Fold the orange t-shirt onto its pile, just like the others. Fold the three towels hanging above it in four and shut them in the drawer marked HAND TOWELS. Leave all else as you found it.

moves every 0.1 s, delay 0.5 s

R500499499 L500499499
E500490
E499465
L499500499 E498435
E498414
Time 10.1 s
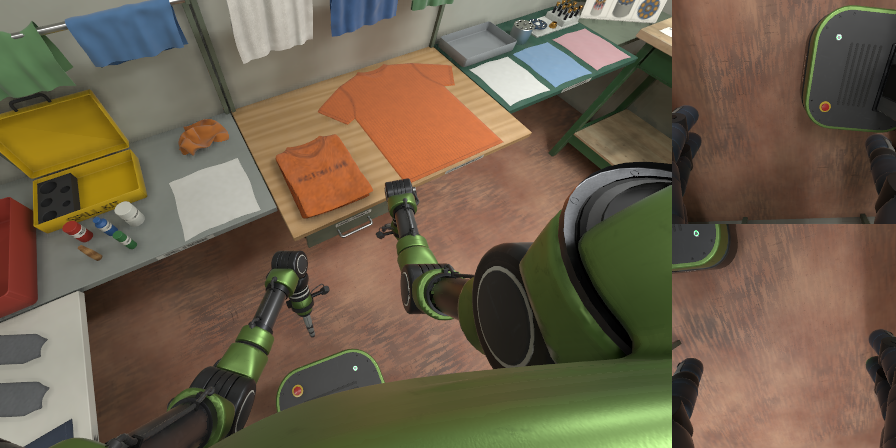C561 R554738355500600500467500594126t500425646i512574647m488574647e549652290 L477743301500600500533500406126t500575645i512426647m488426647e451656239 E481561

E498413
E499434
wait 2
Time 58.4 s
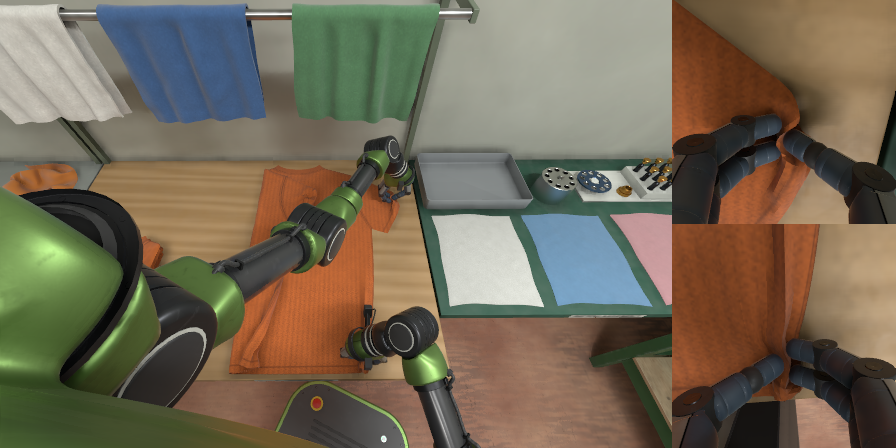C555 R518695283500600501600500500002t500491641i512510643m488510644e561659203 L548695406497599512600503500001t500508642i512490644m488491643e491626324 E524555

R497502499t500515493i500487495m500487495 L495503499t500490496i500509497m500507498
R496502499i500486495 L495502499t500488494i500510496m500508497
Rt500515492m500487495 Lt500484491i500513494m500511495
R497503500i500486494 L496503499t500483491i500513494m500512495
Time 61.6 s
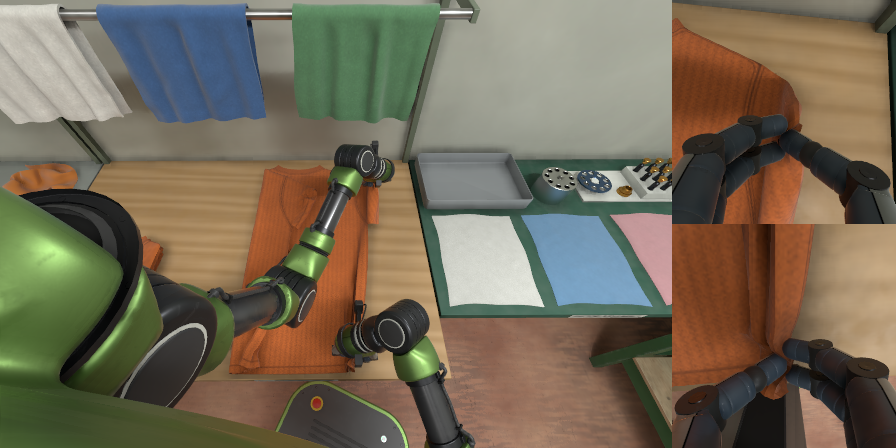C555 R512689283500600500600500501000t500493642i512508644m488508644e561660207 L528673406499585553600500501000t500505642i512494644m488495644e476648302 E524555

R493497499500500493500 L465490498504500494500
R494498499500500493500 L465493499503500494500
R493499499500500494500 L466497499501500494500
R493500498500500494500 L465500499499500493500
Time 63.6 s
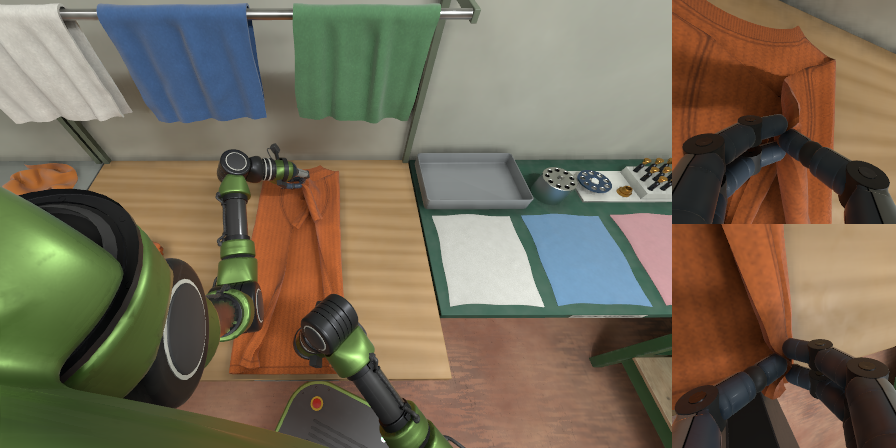C555 R502689282536593500593464501000t500494642i512507644m488508644e552660222 L472676406536582544591459501000t500505642i512494645m488495644e451653296 E524555

R499504499 L493515499494503498500
R499502499500500499500 L495510499496502499500
R500502499 L497506499497501499500
hold
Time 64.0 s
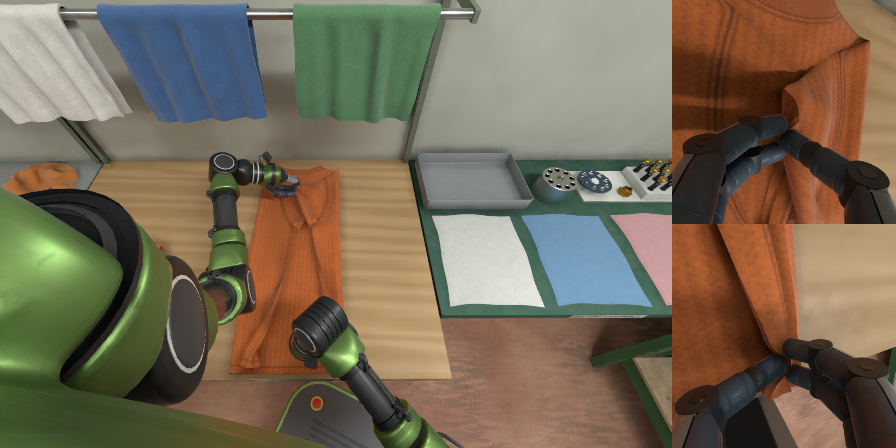C555 R501691282540592500592460501000t500494642i512507644m488508645e551660223 L466686405545584530588453501000t500505642i512494645m488495644e446649304 E524555

hold
hold
hold
hold
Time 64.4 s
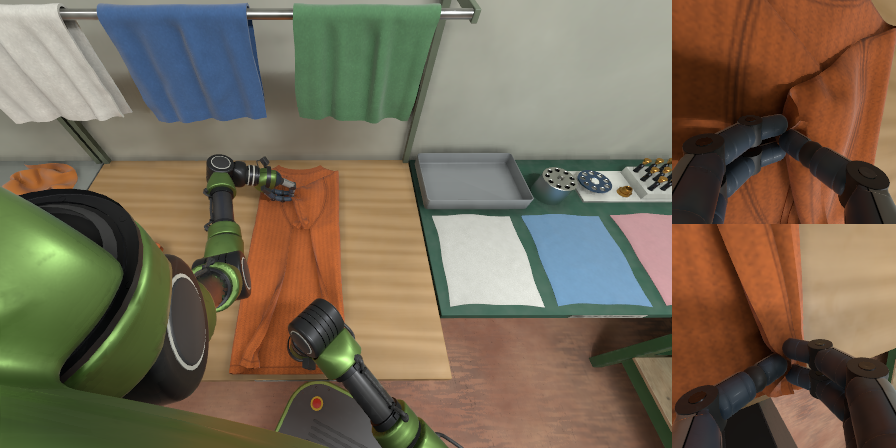C555 R501693282542591500591458501000t500494642i512507644m488508645e551660223 L463691405548585522587451501000t500505642i512494645m488495644e444645309 E524555

hold
L500499499
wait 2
R499499499
R497499499
R494499499500500501500 L500498499501501501500
R492499499501500502500t500515492i500487494m500487494 L500498499501501502500t500484491i500513493m500512494
R491498498501500504500t500508497i500493497m500493497 L500497500501501503500t500492496i500507497m500505498
R492497498500500505500t500495502i500504501m500504501 L499497499500500505500t500506502i500495501m500494502
R494497498500500506500t500489504i500509502m500509502 L499496499500500507500t500513503i500489502m500488503
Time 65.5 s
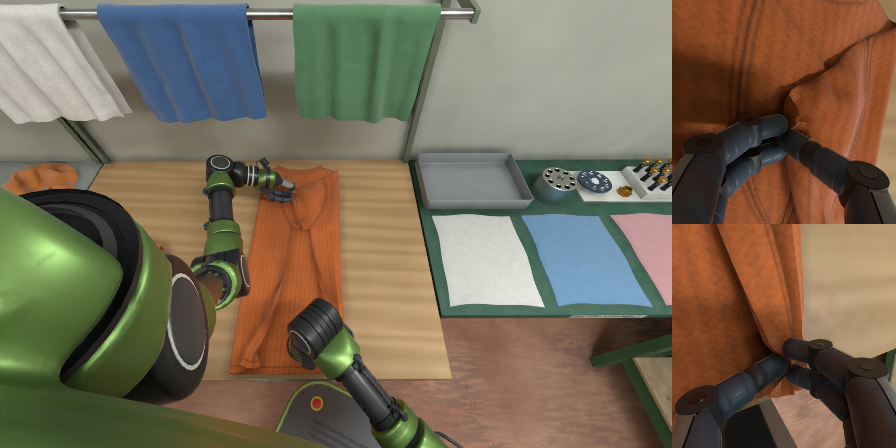C555 R501693282542591500591458501000t500494642i512507644m488508645e550660223 L463692405548585521587450501000t500505642i512494645m488495644e443645310 E524555

R495497499500501508500t500485504i500512502m500512502 L499496499500500509500t500515504i500488502m500487503
R495497499500501511500t500487502i500511501m500511501 L499496499500501512500t500514502i500488501m500488501
R496497499500500513500t500493501 L499496499500500515500t500507500i500494500m500494500
R497497499500500515500t500494500i500506500m500506500 L498495498500500517500t500506500i500493500m500493500
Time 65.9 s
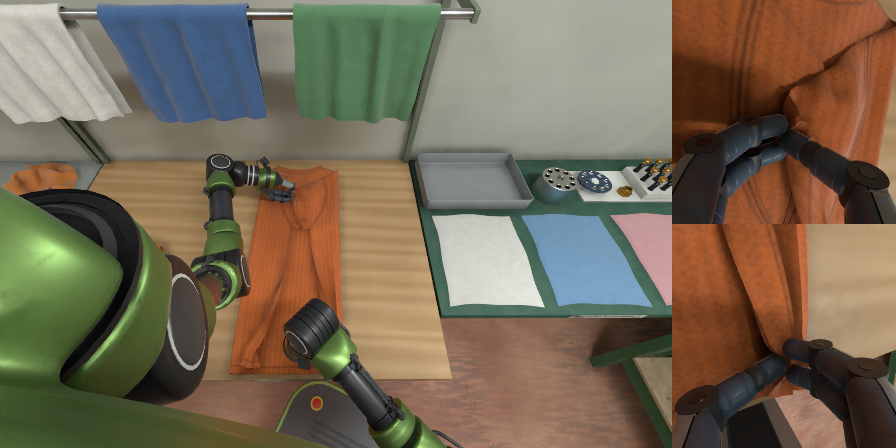C555 R498693282540591501591460501000t500494642i512508644m488508645e550660223 L463692405547586521588452500000t500505642i512494645m488495644e443645310 E524555

R497498499500500515500t500495500i500506500m500506500 L497495499500500518500t500505500i500495500m500494500
R497498499500500514500t500494499i500507500m500506500 L496495499500500517500t500507500i500493500m500493500
R495499499500500512500t500496500i500505500 L495496499501500514500t500505500
R493499499501500510500m500503500 L493498499501500511500
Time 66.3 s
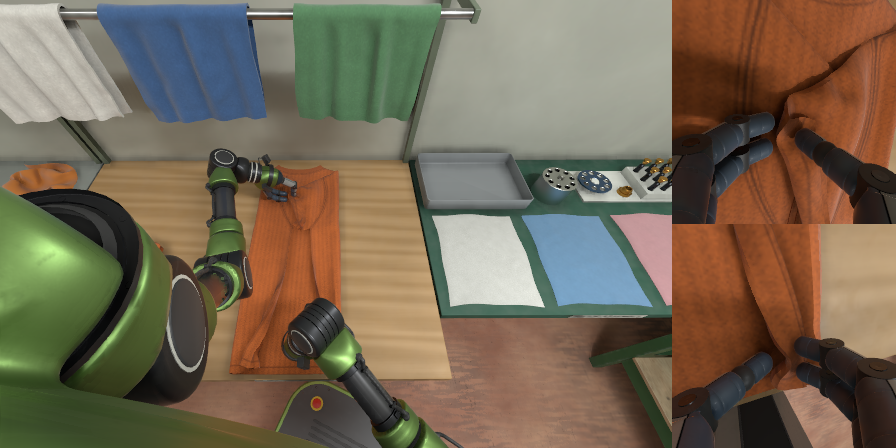C555 R495692282532595500595468500021t500480646i512518646m488518647e551660222 L462691406538590521592461500019t500519646i512483647m488483647e445645310 E524555

R490499499500500508500 L491499499501500508500
R487499498500500506500 L488499498500500507500
R484499499500500505500 L485499498501500506500
R482500499500500505500 L482500498501500505500
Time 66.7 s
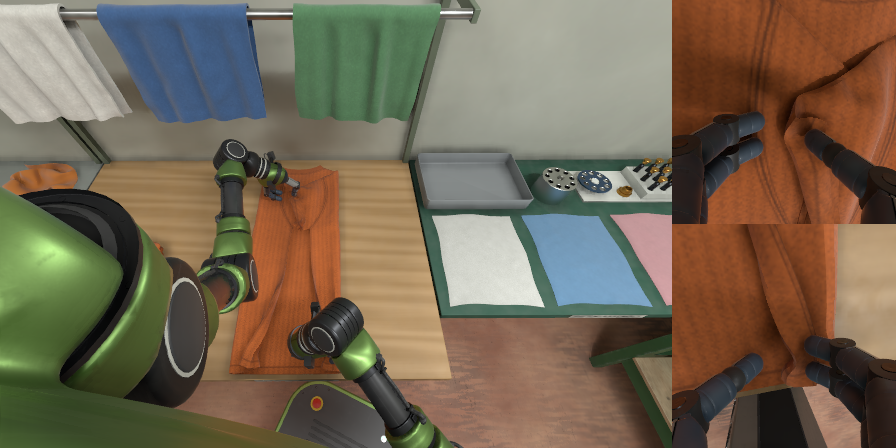C555 R493691282514599500599486501034t500474646i512525646m488525646e555660219 L460690406518596521598482500033t500526645i512476647m488475647e448646309 E524555

R482500499500500505500 L481500498501500504500
R482500499500500504500 L480500497501500503500
R484499498500500503500 L481499497502500503500
R487499499501500502500 L483498497502500502500
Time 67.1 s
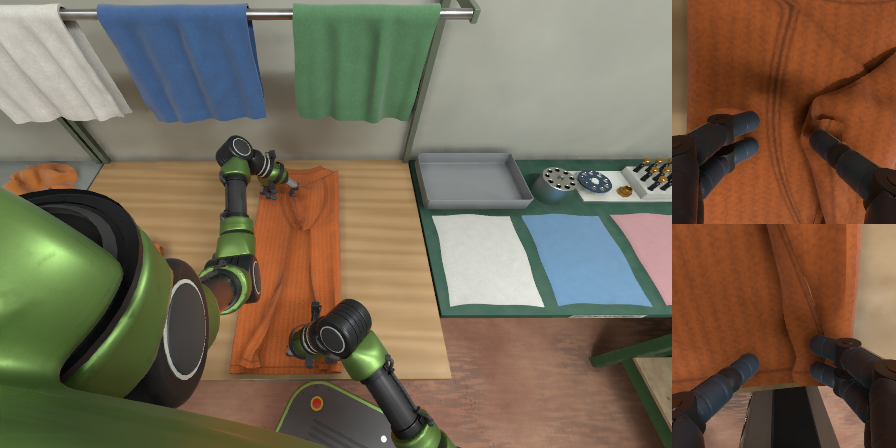C555 R490691282504600500600496501039t500471646i512528646m488528647e556660217 L457689406507597522600493500039t500529645i512472646m488473647e449646309 E524555

R491496499 L484496495503500501500
R494492500502500500500 L486493493504500501500
R495487502503500500500 L487488489506500500500
R496481504504500499500 L488482486507500500500
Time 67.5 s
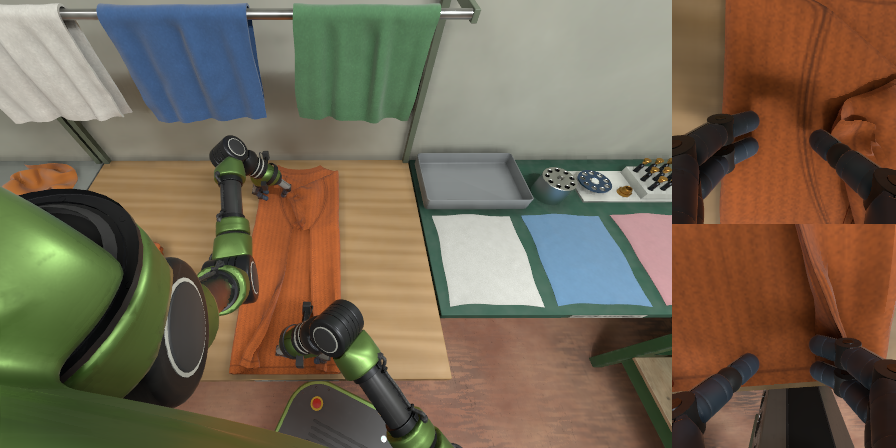C555 R483691282498600500600502501039t500471646i512528646m488528647e555660219 L450690405502597523600498500039t500529645i512472646m488473647e447646308 E524555

R496477505505500499500 L489478484508500500500
R497474505506500498500 L491475483509500500500
R498475504506500498500 L492477483508500500500
R499480503 L494481486506500500500
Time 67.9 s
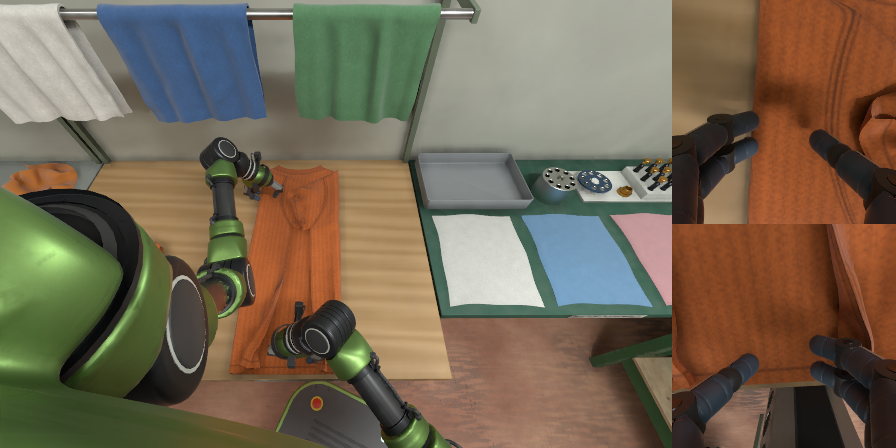C555 R479690282497600501600503501039t500471646i512528646m488528647e553660220 L444689404500597526600500500039t500529645i512472646m488473647e446647306 E524555

R500486502503500499500 L496487491504500500500
hold
hold
hold
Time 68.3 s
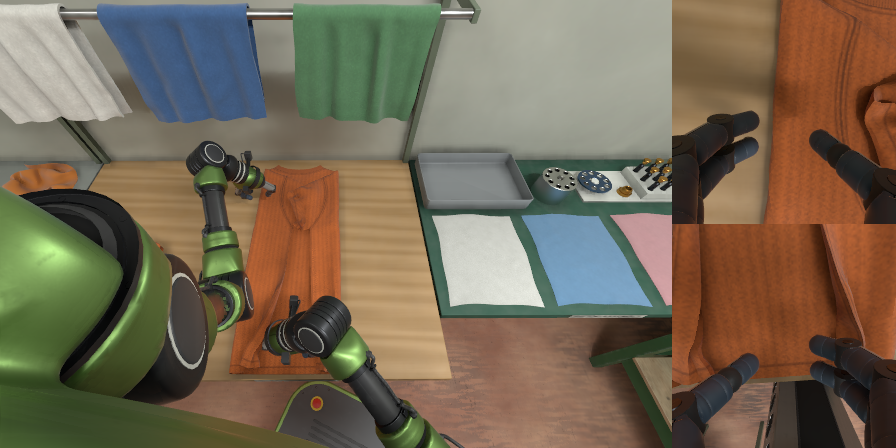C555 R478684284498600505600502501039t500471646i512528646m488528647e551660223 L440683400500594534600500500039t500529645i512472646m488473647e445651299 E524555

hold
hold
hold
L501498499
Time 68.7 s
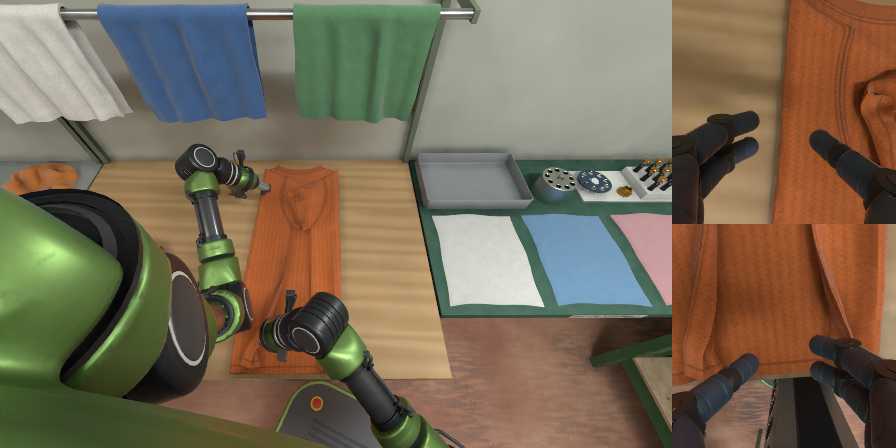C555 R477677286499599511600500501039t500471646i512528646m488528647e549660224 L438677396500591541600500500039t500529645i512472646m488473647e446653295 E524555

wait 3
R502499501 L501499498
R504499504
R508499510502500500500
R511498516 L502499497
R516498523504500500500
R519498528504500500500 L503499496
R523498535506501500500 L503500496
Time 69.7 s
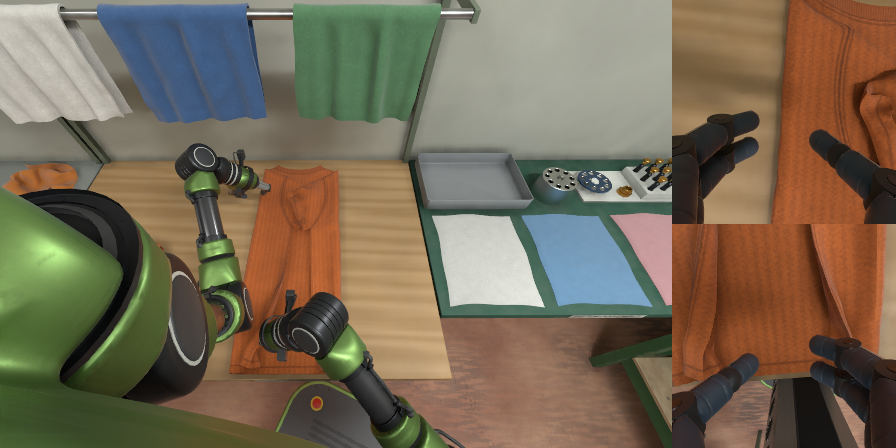C555 R477677286500599511600500501039t500471646i512528646m488528647e549660224 L438677396500591541600500500039t500529645i512472646m488473647e446653295 E524555

R525498541506501500500 L504500495501499500500
R525498546506500499500 L504500494
R524498548506500499500 L504500494
R520498549507500499500 L503500495
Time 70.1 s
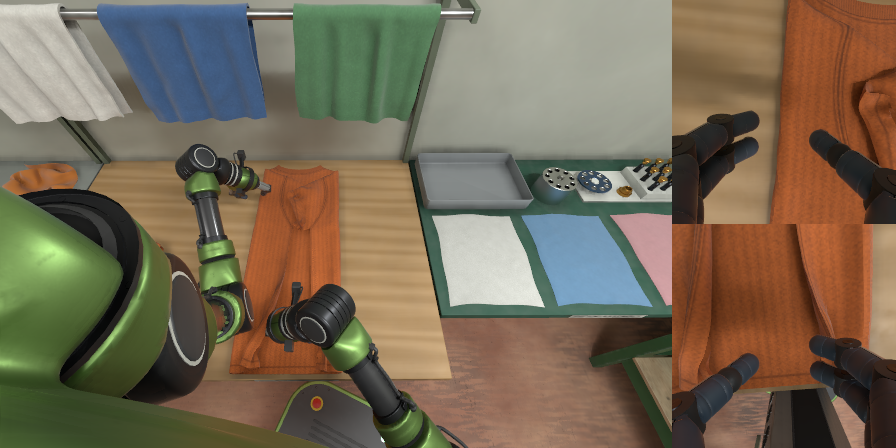C555 R481676292500599513600500501039t500471646i512528646m488528647e549659226 L438677395500591541600500500039t500529645i512472646m488473647e446653295 E524555

R517499550507500500500 L503500495
R512499551506500500500 L504500495
R510499552505500500500 L504499494
R507499552505500500500 L504499495
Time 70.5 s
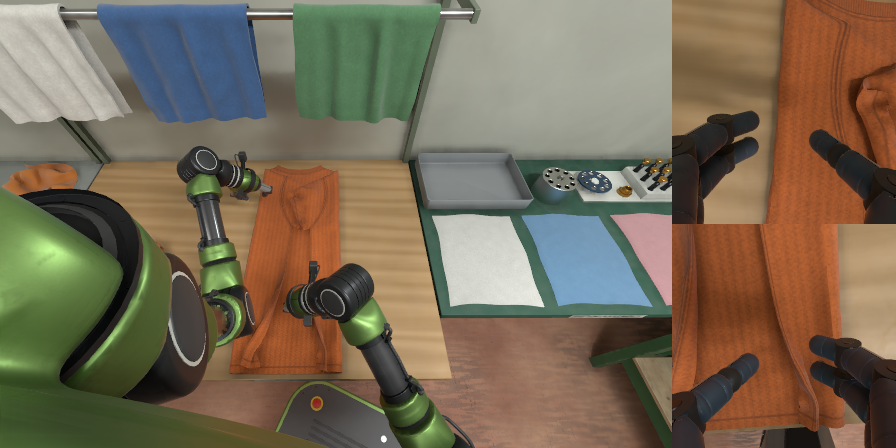C555 R489676306500598519600500500039t500471646i512528646m488528647e549659229 L439677394500591541600500500039t500529645i512472646m488473647e446654293 E524555

R506500553506500500500 L504499495
R506500554506500500500 L504500495
R505500555506500500500 L504500494
R505501555505500500500 L503500494501500500500
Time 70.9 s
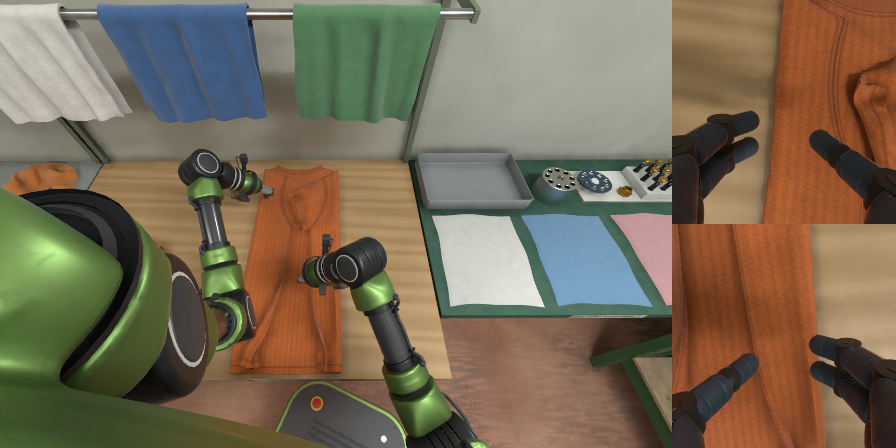C555 R495676324500596526600500501039t500471646i512528646m488528647e547657238 L441677393500591542600500501039t500529645i512472646m488473647e447654291 E524555

R504501556505500500500 L504500495
R504502556505501500500 L504500495
R503502555505500500500 L504499495
R503502551504500500500 L503499495
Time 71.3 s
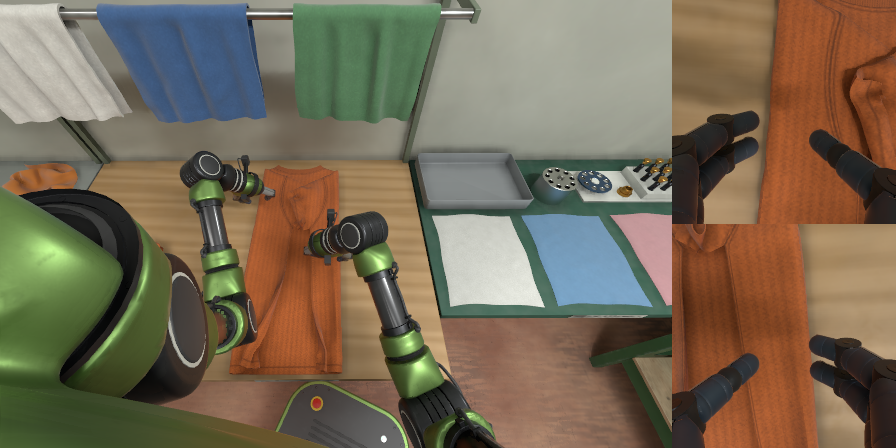C555 R497676341500595531600500501039t500471646i512528646m488528647e544652250 L442677391500591542600500501039t500529645i512472646m488473647e448655290 E524555

R501501545504500501500 L503499495
R501501537
R501501529 L502499497
R501500520502500500500 L502499497
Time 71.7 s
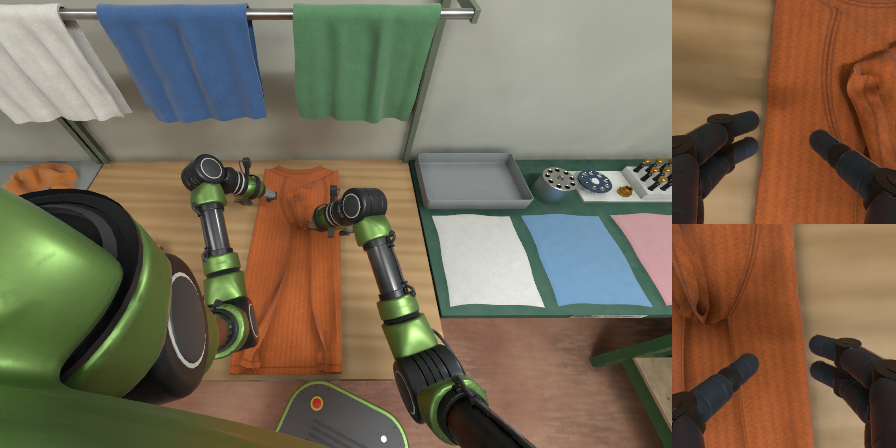C555 R499677365500593537600499500039t500471646i512528646m488528647e542645264 L443678390500591542600500501039t500529645i512472646m488473647e449656287 E524555

R500500512
R500500505
hold
hold
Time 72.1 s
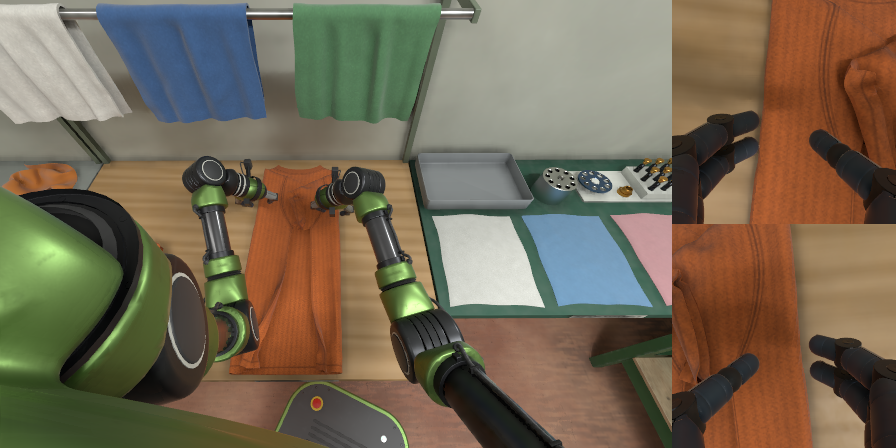C555 R499678380500592540600500500039t500471646i512528646m488528647e540636276 L444678388500591542600500501039t500529645i512472646m488473647e449656286 E524555

hold
hold
hold
R501498499
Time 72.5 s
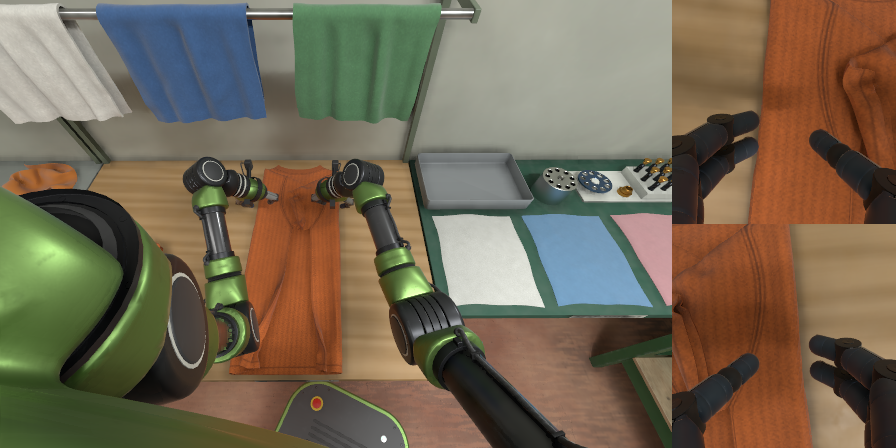C555 R499678388500591542600500500039t500471646i512528646m488528647e540631281 L444678388500591542600500501039t500529645i512472646m488473647e449656286 E524555

hold
R501498498
hold
R500499498
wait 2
R502499499 L502499499
R504499498 L504499499 B500501502
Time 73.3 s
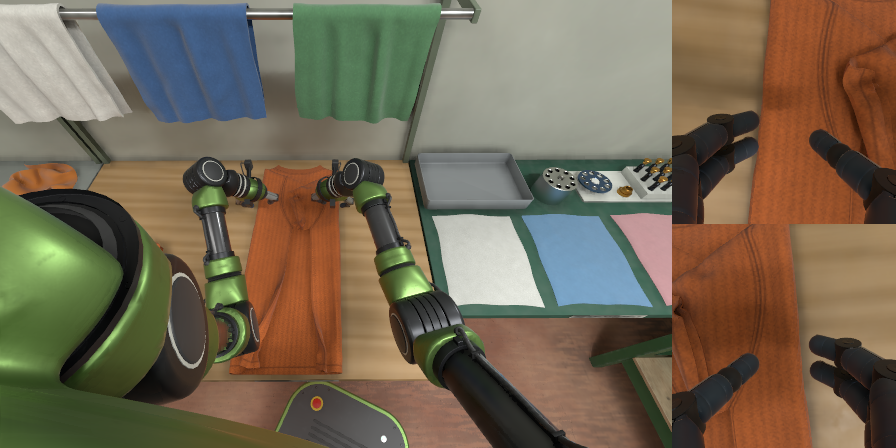C555 R500678388500591542600500500039t500471646i512528646m488528647e540631281 L444678388500591542600500501039t500529645i512472646m488473647e449656286 E524555

R508499497500501500500 L508499499 B500502504
R511499497 L511499499500501500500 B500503506
R515499496500502500500 L515499500500502500500 B501504508
R519499496500503500500 L518499500500503500500 B501505510
R523500495500503500500 L523499500500503500500 B501506512
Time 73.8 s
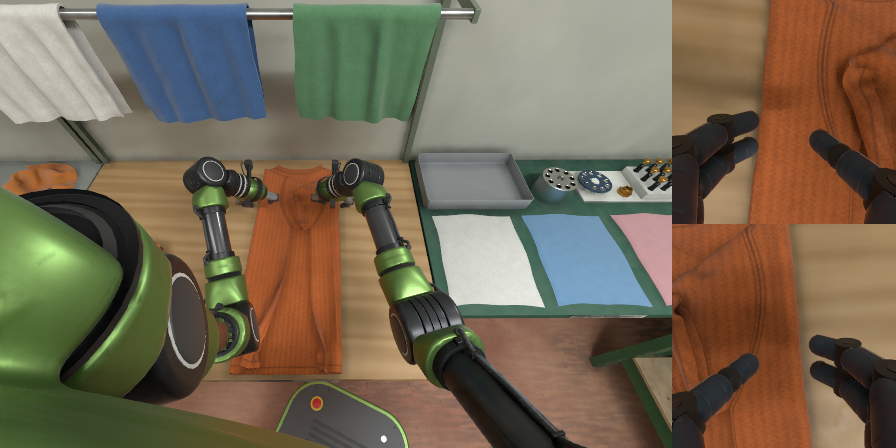C555 R500678388500591542600500500039t500471646i512528646m488528647e540631281 L445678388500591542600500501039t500529645i512472646m488473647e449656286 E524555

R526499494500503500500 L526499500501503500500 B501506514
R529499492500504500500 L529499500501504500500 B501507515
R532499491500504500500 L532499500500504500500 B501508517
R534499490500505500500 L535499499500505500500 B501509518
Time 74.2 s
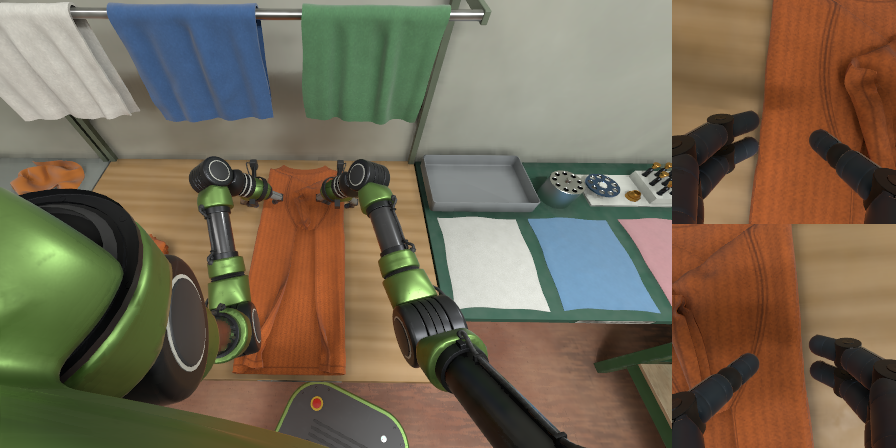C555 R504678388501591542600500498039t500471646i512528646m488528647e542632280 L449678388500591542600500499039t500529645i512472646m488473647e451656286 E524555

R536499490500505500500 L537499499500505500500 B501509520
R539499489500505500500 L540499498500505500500 B501510521
R541499487500505500500 L542498497500505499500 B501511522
R542499486500505500500 L543498496500506499500 B501511522
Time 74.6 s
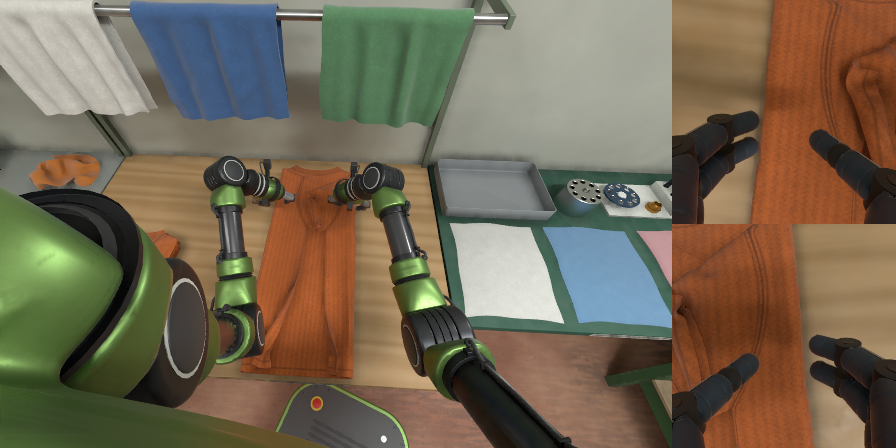C555 R512678386502591542600500495039t500471646i512528646m488528647e545636277 L456678389501591543600500496039t500529645i512472646m488473647e452657285 E524555

R542499485500506499500 L544499495501506499500 B501511523
R544499484500506499500 L545499495501506500500 B502511524
R544500483500506500500 L546499494500506500500 B502511524
R544500482500506500500 L546499493500506500500 B501511524
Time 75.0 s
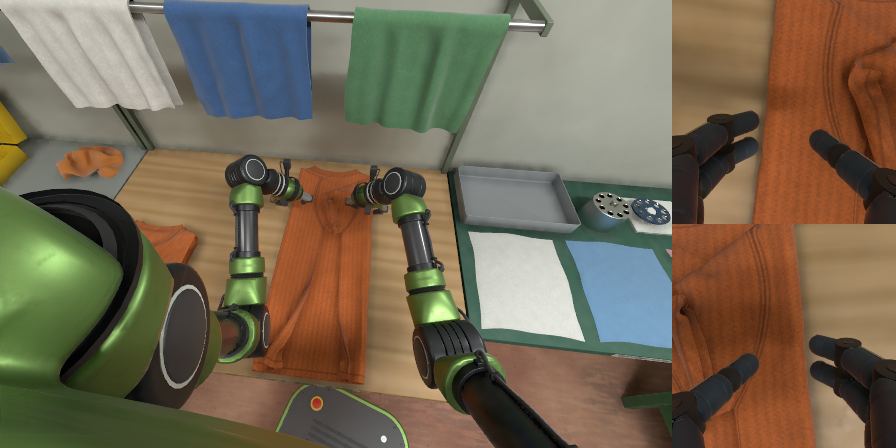C555 R524678383504591542599500489039t500471646i512528646m488528647e550640272 L469678389504591542599501490039t500529645i512472646m488473647e455657286 E524555

R543500481500506500500 L547499492500506500500 B501512524
R542498480500506500500 L545499490500506499500 B501512524
R541499480500506500500 L544499491500506499500 B501511524
R540500480500506500500 L543499491500506499500 B501510523
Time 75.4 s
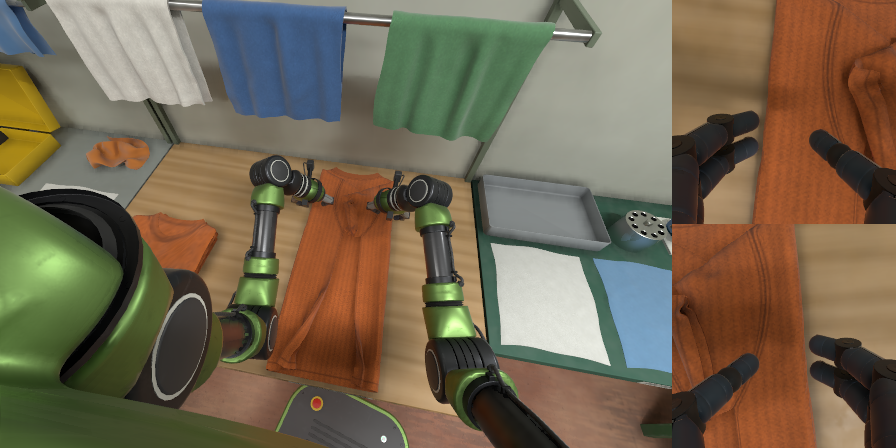C555 R541678377508591541598500481039t500471646i512528646m488528647e557645266 L487678388507590542598501482039t500529645i512472646m488473647e459657286 E524555

R539499480500506499500 L542499490500505500500 B502510522
R537500480500505500500 L540499489500505500500 B502510521
R535499481500505500500 L537499489500505500500 B501510520
R532500482500505500500 L534499490500505500500 B501509518
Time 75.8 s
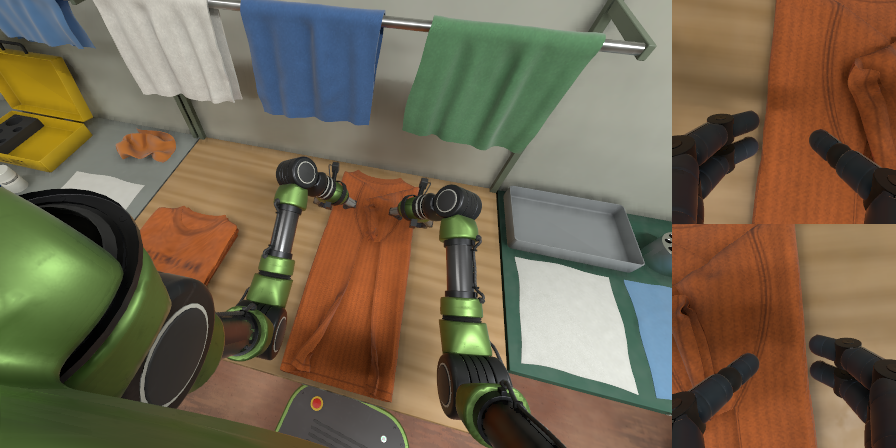C555 R557678371511591541597500474039t500471646i512528646m488528647e561648260 L503678385510591541597500475039t500529645i512472646m488473647e463656287 E524555

R529499482500504499500 L532499489500505500500 B501508517
R526499483500504499500 L529499490500504499500 B501507516
R524499485500503500500 L527499491501504499500 B501507514
R521499487500503500500 L523499492 B501506512
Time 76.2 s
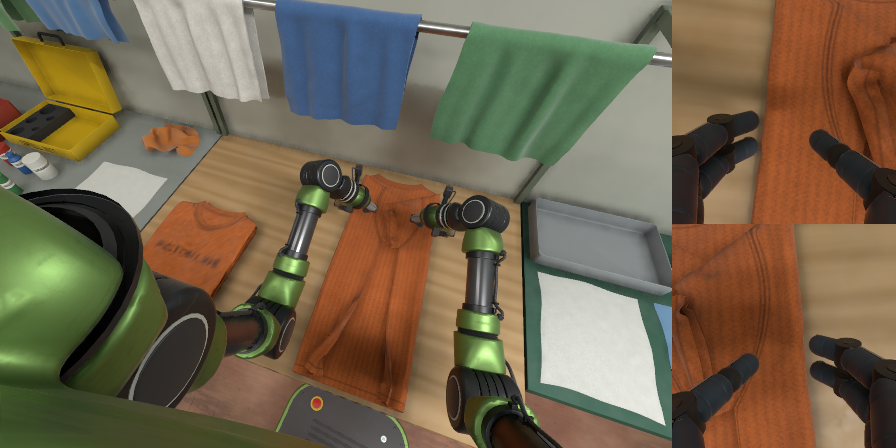C555 R570678364513591540595500468039t500471646i512528646m488528647e565651254 L518678382513591540595500469039t500529645i512472646m488473647e467655288 E524555

R517500489500503500500 L519499493500503500500 B500505510
R514500490 L515499494 B500504508
R510499491 L512499494500502500500 B501503506
R508499494500501500500 L508499496 B501502505
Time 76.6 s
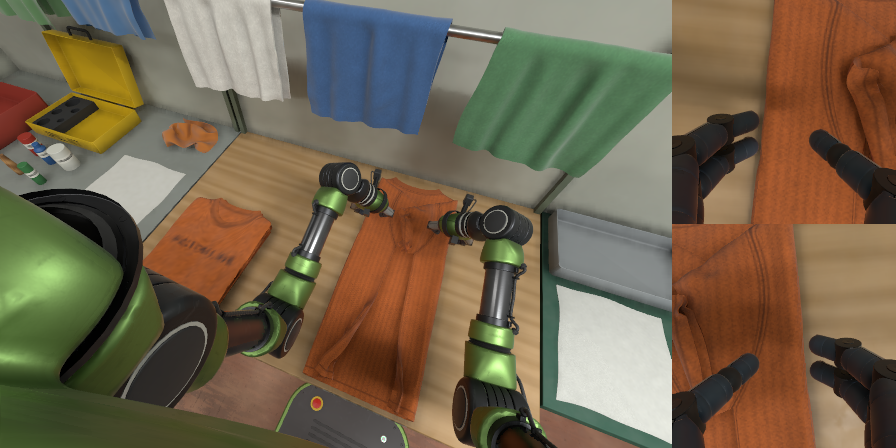C555 R581678358516591539593500463039t500471646i512528646m488528647e567653250 L529678379515591539593500464039t500529645i512472646m488473647e470655289 E524555

L505499498
R502499498
hold
hold
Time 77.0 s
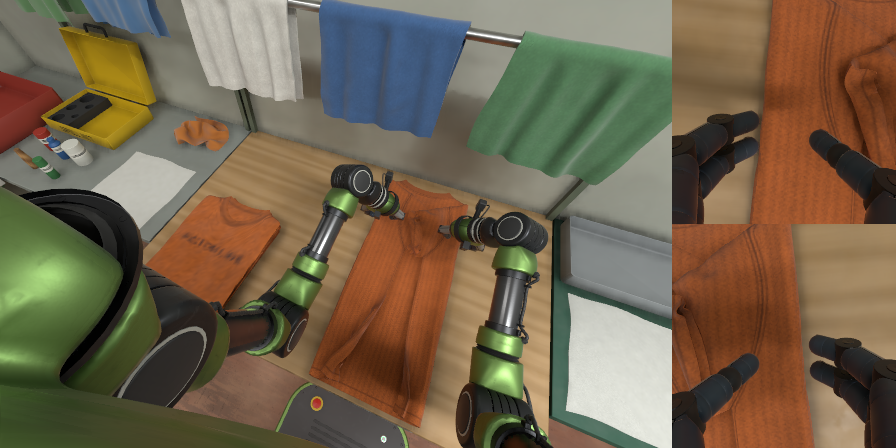C555 R587678355517591539592500460039t500471646i512528646m488528647e568654247 L536678377516591539592500461039t500529645i512472646m488473647e472654289 E524555

hold
hold
hold
R500498499e501504503 L500498499e501504503
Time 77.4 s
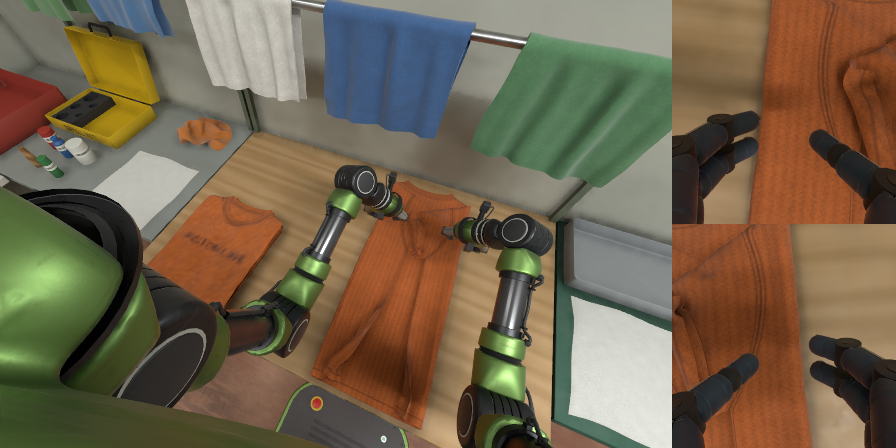C555 R588678353517591539591500459039t500471646i512528646m488528647e568654247 L538678376517591539592500460039t500529645i512472646m488473647e472654289 E524555

Re502508504 Le502508504
Re502513506 Le503513506
Re503516507 Le504515507
Re503518508 Le504518508
Re503518509 Le504518508
Re503517509 Le504518508
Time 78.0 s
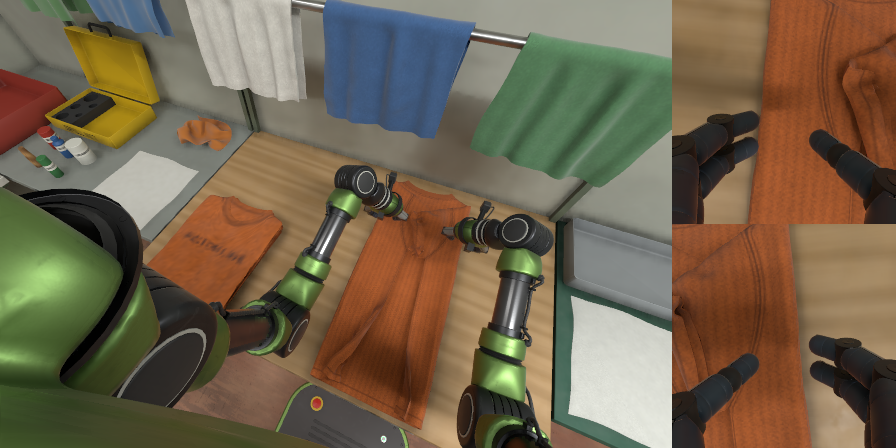C555 R588678353517591539591500459039t500471646i512528646m488528647e568654247 L538678376517591539592500460039t500529645i512472646m488473647e473654289 E524555

R499499499e503515508 L499499499e504515508
Re502513507 Le504512507
R499500499 L499500499
L500500499
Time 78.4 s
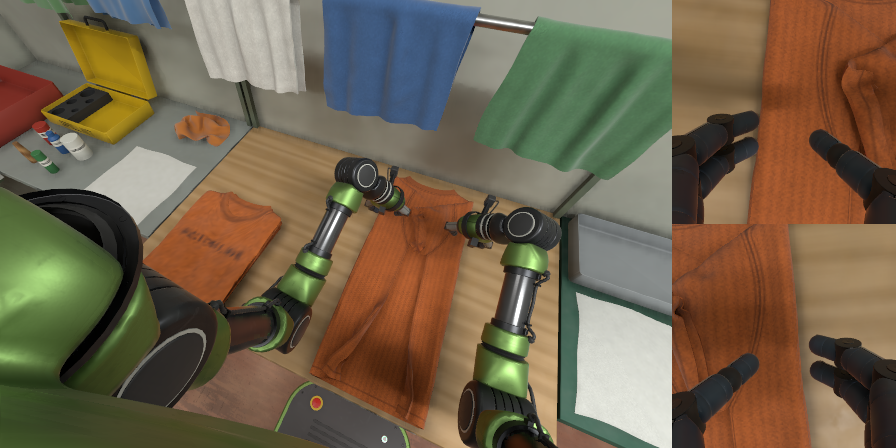C555 R589671353517591539591500459039t500471646i512528646m488528647e569653249 L538671376517590539592500460039t500529645i512472646m488473647e474653291 E524555

hold
hold
hold
E497500
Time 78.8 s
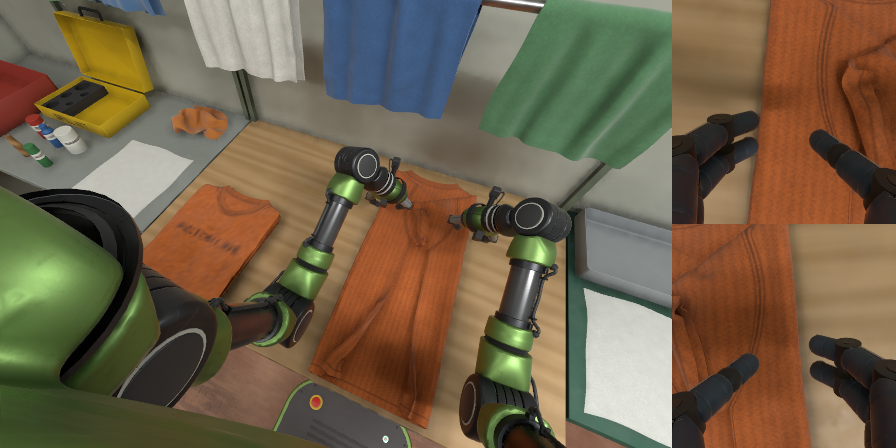C555 R588664353517591539591500459039t500471646i512528646m488528647e570652251 L538664376517590539592500460039t500529645i512472646m488473647e475652293 E524555

E481500
E453500
E426500
E414500
E425500
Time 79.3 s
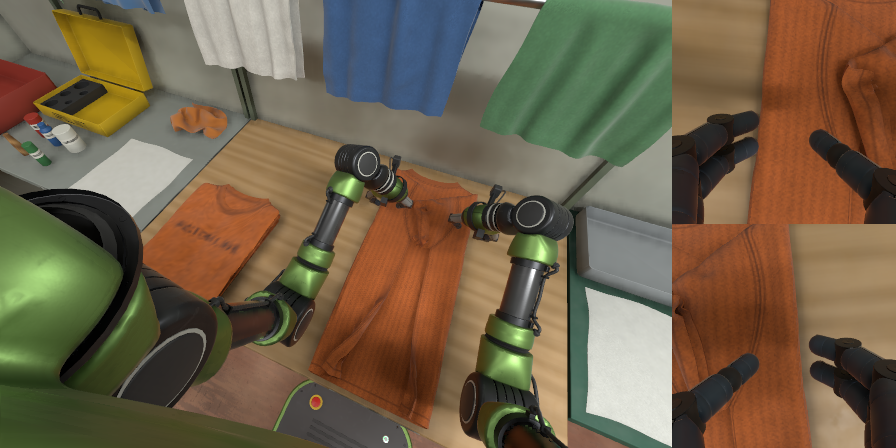C555 R588664353517591539591500459039t500471646i512528646m488528647e570652252 L538664376517591539592500460039t500529645i512472646m488473647e475652294 E524555

hold
hold
hold
hold
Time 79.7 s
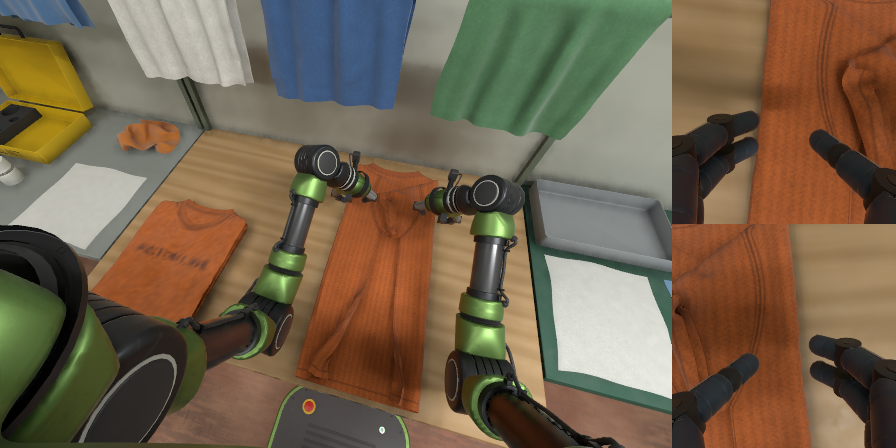C555 R568664365511591541597500474039t500471646i512528646m488528647e565652262 L514664380510591541597500475039t500529645i512472646m488473647e465652289 E515555

hold
hold
hold
R500500502 L500500502
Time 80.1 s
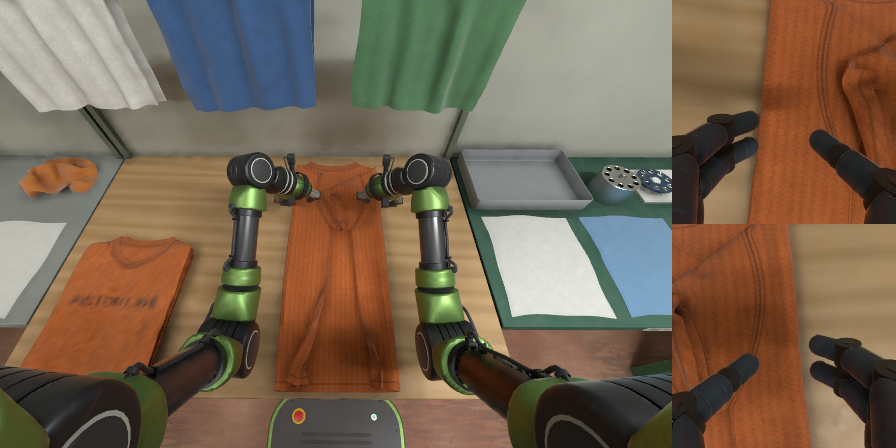C555 R531664377500591542600500499039t500471646i512528646m488528647e554652277 L476664378500591543600500500039t500529645i512472646m488473647e451652277 E501555

R500501505 L500501505
R499502511 L501502510
R498503516499500499500 L502503516499500501500
R497504522 L502505522498500501500
R497505527498500498500 L503506527498500501500
R497506530 L503507530498500501500
R496506531498500499500 L503506531498500501500
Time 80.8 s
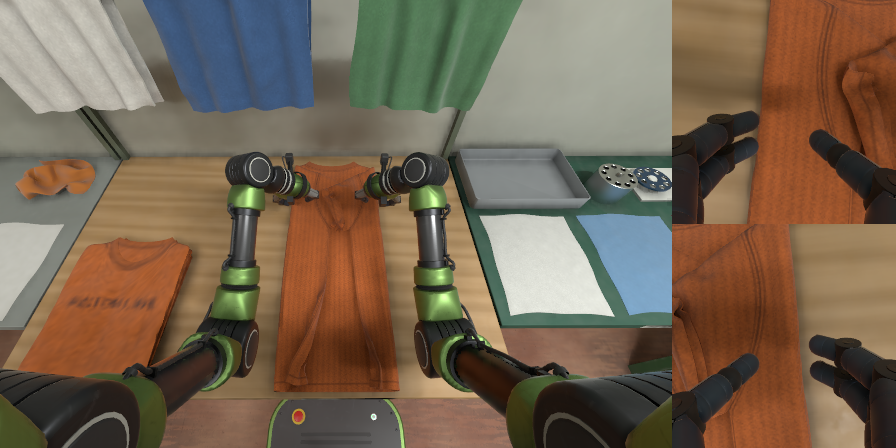C555 R530664379500591542600500500039t500471646i512528646m488528647e554652278 L474664379499591543600500501039t500529645i512472646m488473647e450652278 E500555

R497507530497500499500 L503506531497500501500
R497506530497500499500 L503506530497500501500
R497506529497500499500 L503506530497500501500
R497506529497500499500 L502507529497500501500
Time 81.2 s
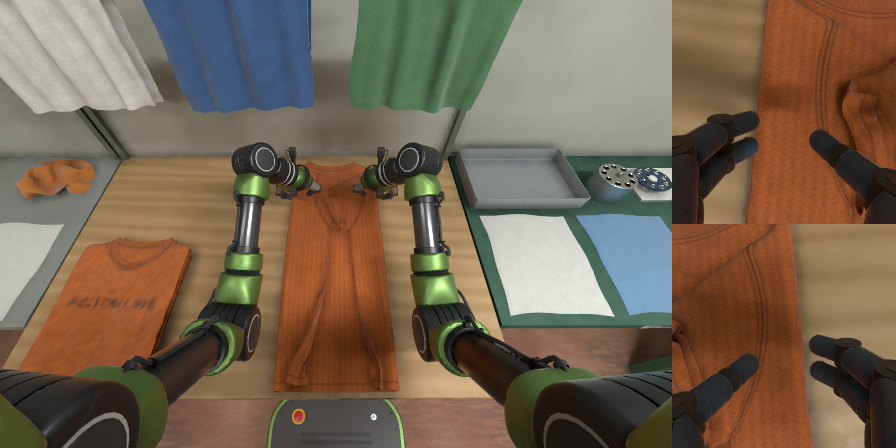C555 R529666386501591541600499500039t500471646i512528646m488528647e553649284 L475666386499591541600501501039t500529645i512472646m488473647e451648284 E500555

R497506529497500499500 L502506529497500501500
R497507528496500499500 L502507529496500501500
R497507527496500499500 L502506528496500501500
R497506525496500499500 L502505526496500501500
